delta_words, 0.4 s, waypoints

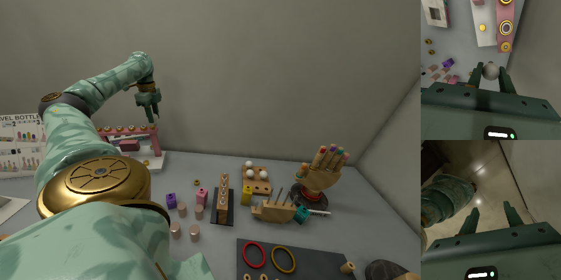R 416 421 -273, -1 100 0, 89 1 -46, 54. L -249 290 602, 0 100 0, 23 0 97, 34. Base. Head 58 34. Camera 564, 0 56 83, 100 0 0

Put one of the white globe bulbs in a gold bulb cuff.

R right 0 L left 69 down 9 away 32 tipaway 1 ccw 16 tipleft 1 close 10 E499500
